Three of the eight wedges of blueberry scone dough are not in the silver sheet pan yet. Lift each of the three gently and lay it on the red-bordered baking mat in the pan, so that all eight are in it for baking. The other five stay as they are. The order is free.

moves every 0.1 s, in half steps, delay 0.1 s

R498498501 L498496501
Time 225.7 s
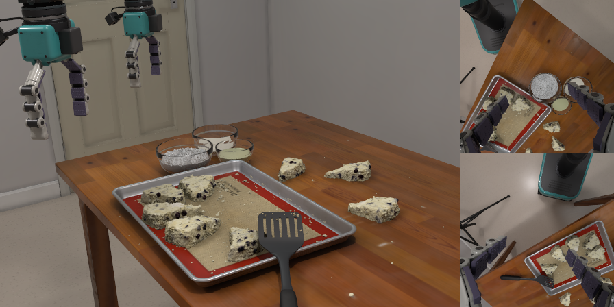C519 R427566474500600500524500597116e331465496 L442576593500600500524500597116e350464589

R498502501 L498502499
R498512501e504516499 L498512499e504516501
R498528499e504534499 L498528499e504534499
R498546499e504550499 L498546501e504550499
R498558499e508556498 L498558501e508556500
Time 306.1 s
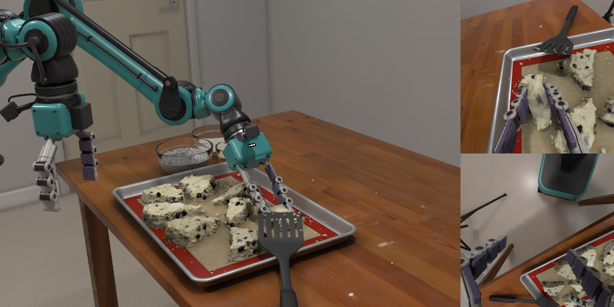C519 R427595474500600500524500597116e330494496 L512625514538570440415501448042e400530572

hold
hold
L500492500
L500474500
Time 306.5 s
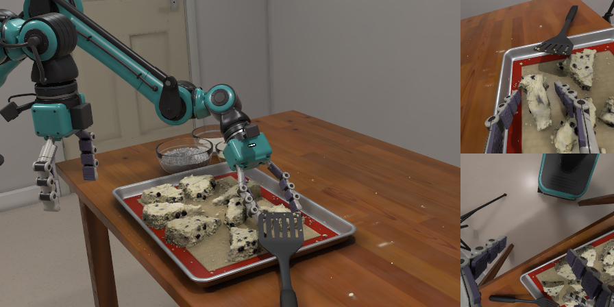C519 R427595474500600500524500597116e330494496 L512625514538570440415500448074e400530572

L498452501
L496428501
L492410502
L483396505
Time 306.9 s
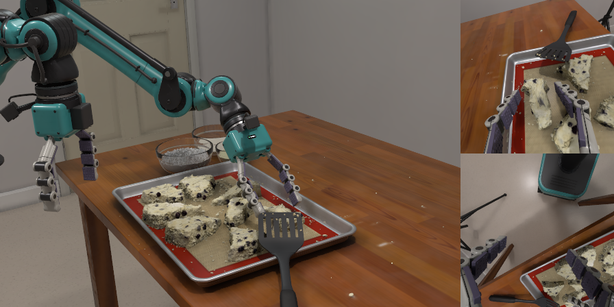C519 R427595474500600500524500597116e330494496 L512619514537570440415500448074e398527573

L470392511
L455400517
L448416521
L450434521
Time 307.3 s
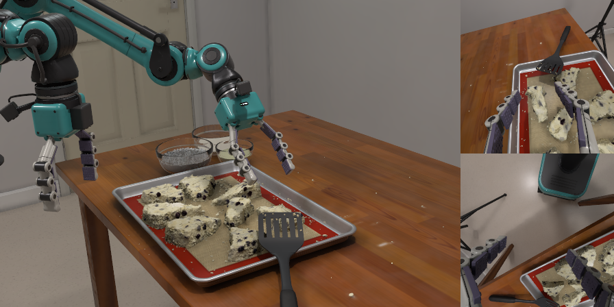C519 R427595474500600500524500597116e330494496 L507601516538571440415501448074e387514575

L459450518
L476470509
hold
L496494501
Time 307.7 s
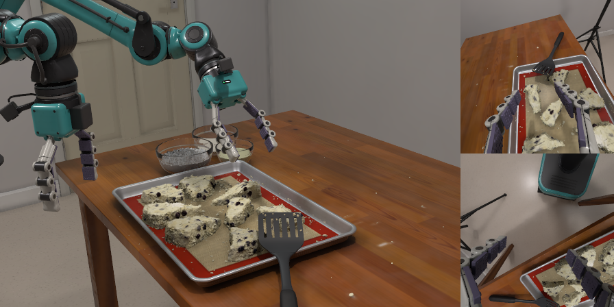C519 R427595474500600500524500597116e331494496 L501593518538570440415501447074e381509577

hold
hold
hold
hold
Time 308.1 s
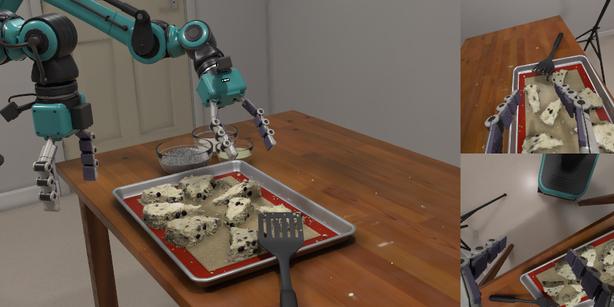C519 R427595474500600500524500597116e330494496 L501593518538570440415501448074e381509577

hold
hold
hold
hold
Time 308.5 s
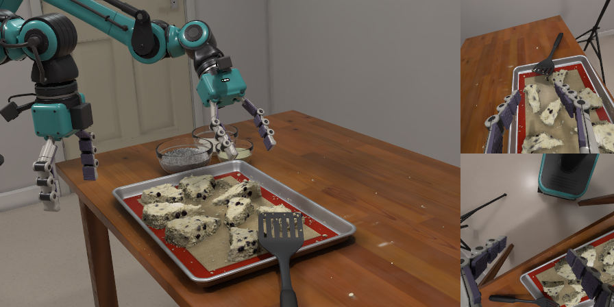C519 R427595474500600500524500597116e330494496 L501593518538570440415500448074e381509577

hold
hold
hold
hold
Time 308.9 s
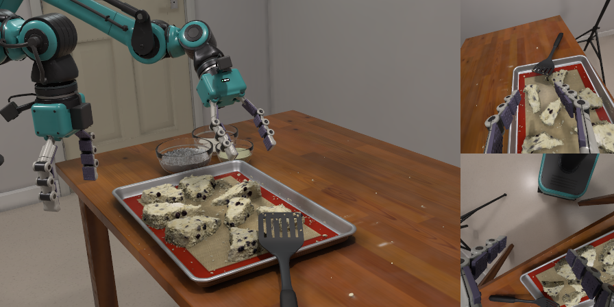C519 R427595474500600500524500597116e330494496 L501593518538570440415500448074e381509577

hold
hold
hold
hold
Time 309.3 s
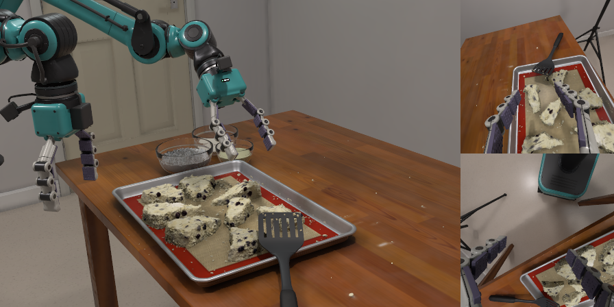C519 R427595474500600500524500597116e330494496 L501593518538570440415500448074e381509577

hold
hold
hold
hold
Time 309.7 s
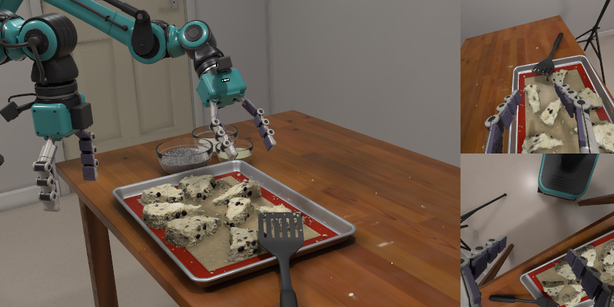C519 R427595474500600500524500597116e330494496 L501593518538570440415500448074e381509577

hold
hold
hold
hold
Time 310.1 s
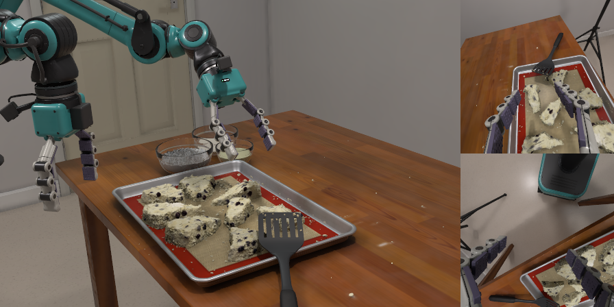C519 R427595474500600500524500597116e330494496 L501593518538570440415500448074e381509577

hold
hold
hold
hold
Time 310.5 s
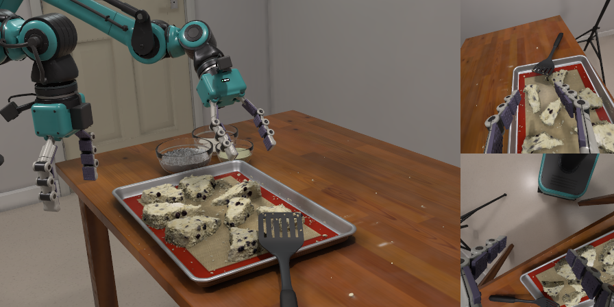C519 R427595474500600500524500597116e330494496 L501593518538570440415500448074e381509577

hold
hold
hold
hold
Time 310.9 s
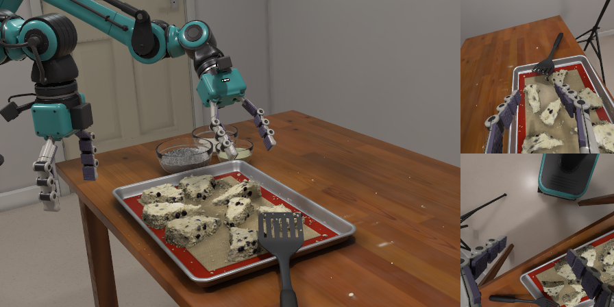C519 R427595474500600500524500597116e330494496 L501593518538570440415500448074e381509577

hold
hold
hold
hold
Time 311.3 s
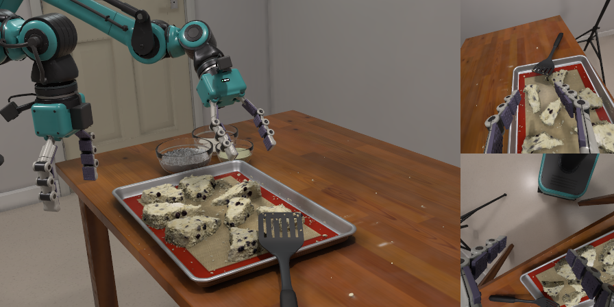C519 R427595474500600500524500597116e330494496 L501593518538570440415500448074e381509577

hold
hold
hold
hold
